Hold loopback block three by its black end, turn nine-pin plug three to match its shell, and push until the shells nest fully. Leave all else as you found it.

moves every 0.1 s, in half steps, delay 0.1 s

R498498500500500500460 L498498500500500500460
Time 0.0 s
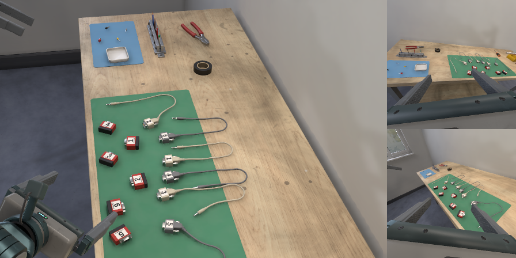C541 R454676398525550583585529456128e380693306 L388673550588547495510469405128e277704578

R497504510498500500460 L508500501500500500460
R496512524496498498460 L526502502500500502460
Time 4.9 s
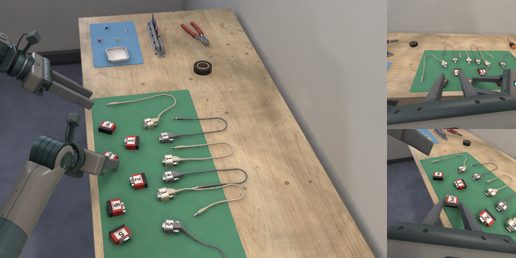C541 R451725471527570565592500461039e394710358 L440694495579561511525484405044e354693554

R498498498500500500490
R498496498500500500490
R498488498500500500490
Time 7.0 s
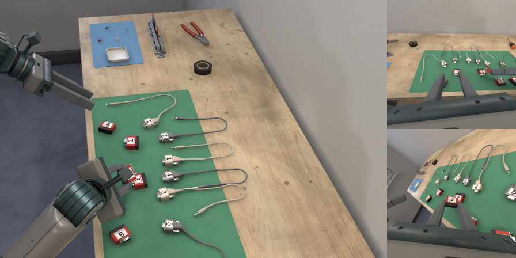C541 R467713445519555581538572442039e390712348 L442694493578561511526485405044e356691553

R528488452521526537500 L561524429505496508500e573426458
R528490452521526537500 L574530418505496508500e584418438
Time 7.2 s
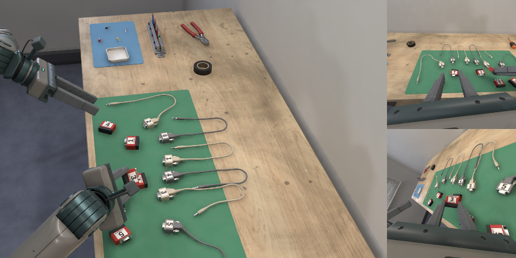C541 R470712441519552583526579444039e390712347 L446696488577562513527486405044e361685550

R528488452521526535500 L580530412507494508500e582432422
R528488452523526534500 L579532410505494508500e579438408
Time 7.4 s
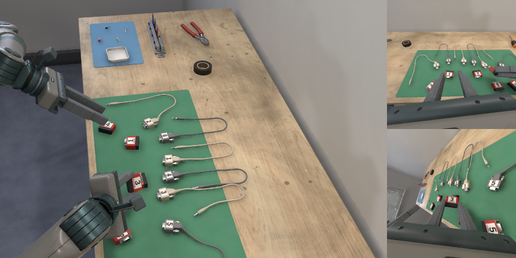C541 R472711437520550584513584448039e389713346 L453699480575564515529489405044e369679544

R528488452523526534500 L581532408505496508500e572454394
R528488452523526534500 L581532406505496508500e568454387
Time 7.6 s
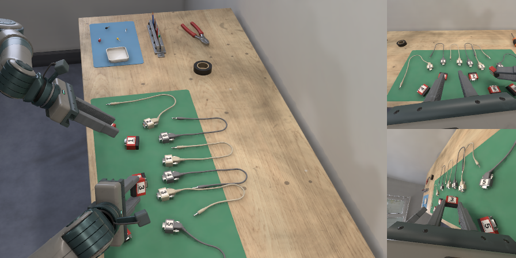C541 R475710433522546586500588453039e388713345 L460702473573565518531491405044e375674536

R529488454521526537500 L581532406505496508500e561456381
R529488454521526537500 L581530406505496508500
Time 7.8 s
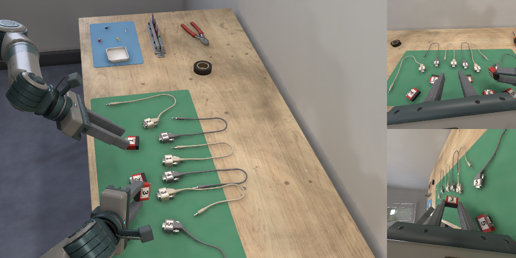C541 R478710429523543587488590459039e388713344 L468705465571567520533493406044e381671527

R529488454521526537500 L581530408505496508500
R529490454521526535500 L579532408505496508500e540468359
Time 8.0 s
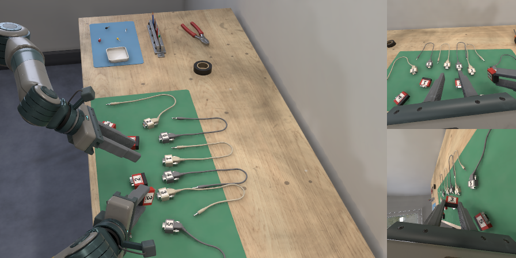C541 R480709425525541588475590465039e387713343 L475708457569569522534495406044e385668516

R527490456520524533500 L576530412505496508500e531468355
R521490464518520527500 L563522427504496506500e520472372
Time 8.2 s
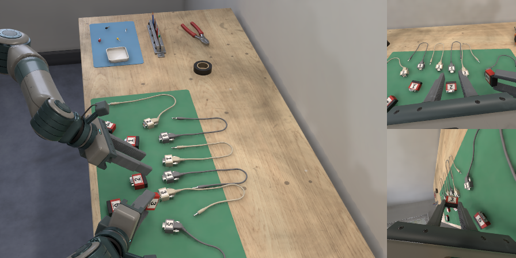C541 R483708421528538588464589473039e387713342 L482711450567570524536498407044e388665504

R516492473513516519500 L544516447
R509494485507510512500 L524508470
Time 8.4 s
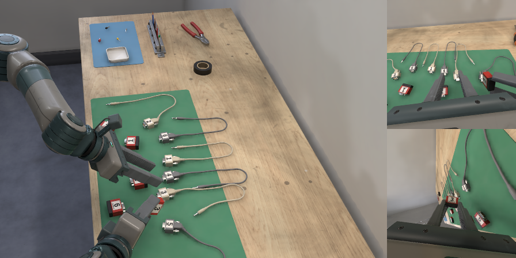C541 R485708418530536588456588479039e387714342 L487712445566571526537500407044e389664495

L509504487500500500500
hold
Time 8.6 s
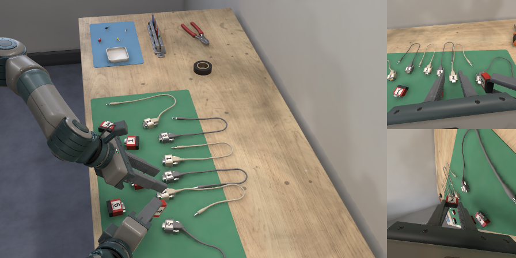C541 R485708418531536588454587481039e387714341 L488713443566571526537500407044e390663492

hold
hold
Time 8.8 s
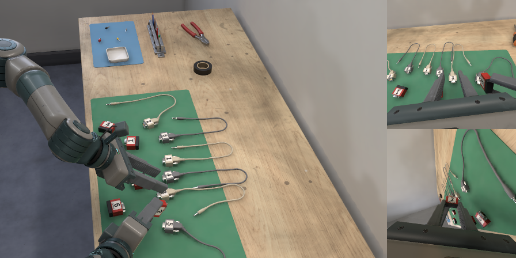C541 R485708417531536588454587481039e387714341 L488713443566571526537500407044e390663492

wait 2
R496496502
R496494504 L496496504
hold
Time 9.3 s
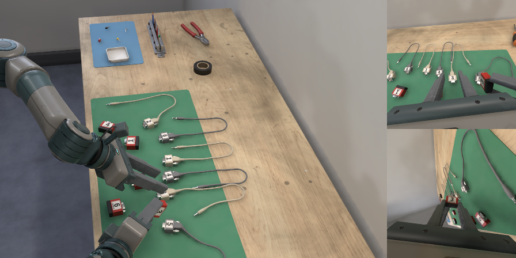C541 R485708417531536588454587481039e387714341 L488713443566571526537500407044e390664492

R496496504
hold
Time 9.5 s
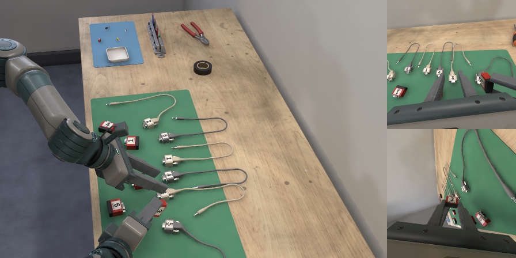C541 R485707418531536588454587481039e387714341 L488713443566571526537500407044e390664492

hold
hold
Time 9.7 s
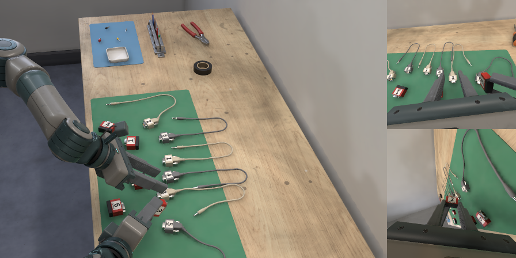C541 R485707418531536588454587481039e387714341 L488713443566571526537500407044e389663492

L502508502
L504520504
L510536503e497510484
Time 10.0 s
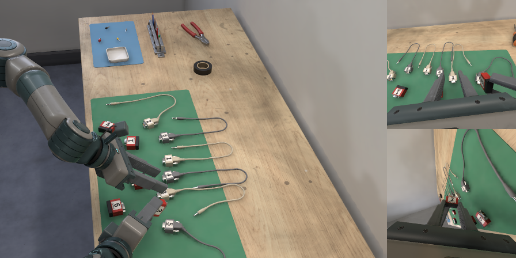C541 R485707418531536588454587481039e387714341 L488714443566571526537500407044e389664491

L514544505e497502484
L515544507
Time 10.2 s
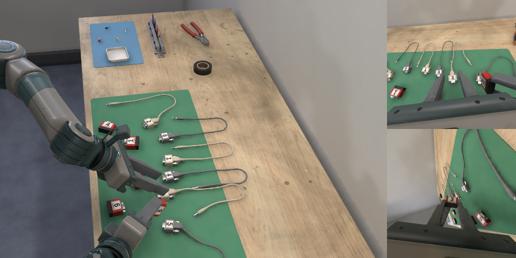C541 R485707418531536588454587481039e387714341 L489717443566571526537500407044e389665490

L513538507
L508528505500502500500
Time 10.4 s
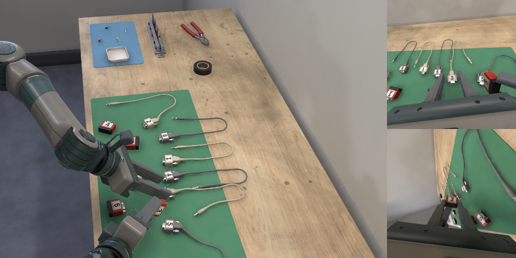C541 R485707418531536588454587481039e387714341 L491721444566571526537500407044e389665489

L506518504
L502508504
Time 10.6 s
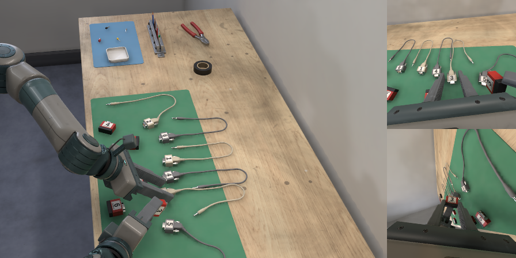C541 R485707418531536588454587481039e387714341 L492724444566571526536500407044e389666489

hold
hold
